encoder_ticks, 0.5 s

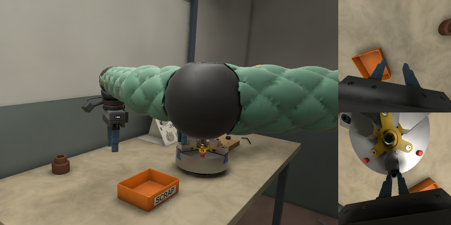R joints 79 10 -81 88 -102 97 11, 763 175 126, 0 -1 -100, -91 42 0, 16. L joints 91 57 -93 89 90 -87 92, 850 450 151, 1 0 -100, 87 -50 0, 46. Torso joints 688. Base. Camera 208 1048 451, 57 -80 -21, -81 -59 5
2946,2164,1131,3053,892,3153,2174,16,3085,2700,984,3065,3070,1059,3096,46,688,0,0,2048

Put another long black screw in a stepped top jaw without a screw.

2978,2173,1089,3066,924,3118,1460,16,3085,2700,984,3064,3070,1059,3096,46,688,0,0,2048
